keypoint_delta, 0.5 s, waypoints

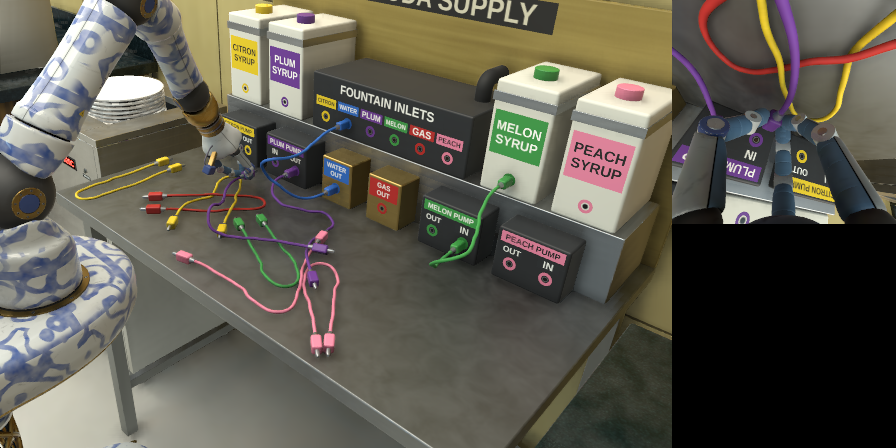R -199 600 1305, 32 86 41, -74 -4 67, 8, tips 0 -26 146, 5 1 146, -5 1 147. Base. Camera 648, 2 49 87, 100 -4 0

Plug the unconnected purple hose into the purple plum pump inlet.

R518505519512501491489499512t500518492i474487479m527486478 B500500500
